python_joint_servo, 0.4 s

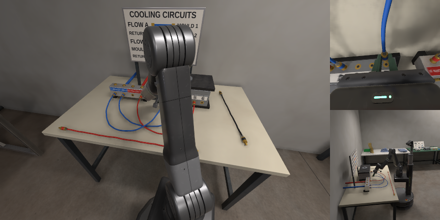R joints -39 33 96 -32 29 57, 565 265 59, 49 7 -87, -13 99 0, 18. Torso joints 320. Base. Camera -88 28 571, 73 24 -64, 32 -95 0
arm.servo_j([-0.683, 0.571, 1.668, -0.556, 0.514, 0.989])
arm.gripper.move(0.018)
torso.move(0.320)
base.move(0.000, 0.000, 0.000)

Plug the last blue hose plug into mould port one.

arm.servo_j([-0.663, 0.602, 1.608, -0.520, 0.531, 0.932])
arm.gripper.move(0.000)
